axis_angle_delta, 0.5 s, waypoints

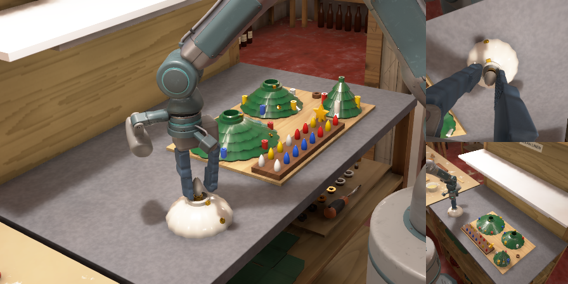R 410 321 73, 1 -1 -100, 30 95 -1, 30. Camera -447 890 690, 72 -53 -45, -61 -79 -6

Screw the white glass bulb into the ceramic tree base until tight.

position: -1.2 -0.3 0.0; rotation: 0.00 0.01 1.00 60.8
